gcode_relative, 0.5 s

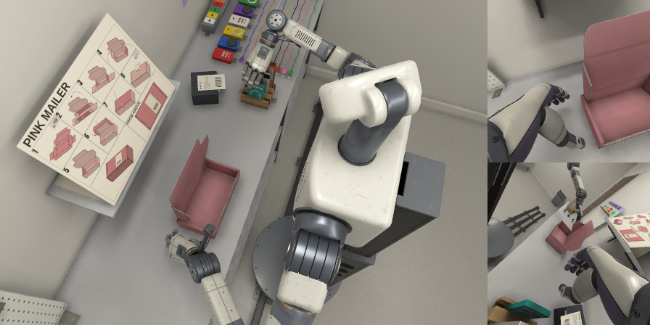R 393 -422 978, 20 19 -96, 1 98 20, 32, tips 15 25 124, 21 70 125, 4 73 125, -12 73 122, -27 74 109. L 416 189 887, 1 -44 -90, -100 -5 1, 87, tips 15 4 124, 21 -98 125, 4 -98 125, -13 -98 121, -28 -98 106. Base. Camera 164 412 2122, 13 -40 -91, -94 -33 1

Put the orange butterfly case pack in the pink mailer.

T1 G91 G1 X8.6 Y-92.7 Z13.8 A-9.3 B-0.3 C3.2 S35.7
T1 M100 (thumb) -0.6 -11.2 1.9
T1 M100 (index) 0.0 6.2 0.7
T2 G91 G1 X0.0 Y0.0 Z0.0 A0.0 B0.0 C0.0 S86.8
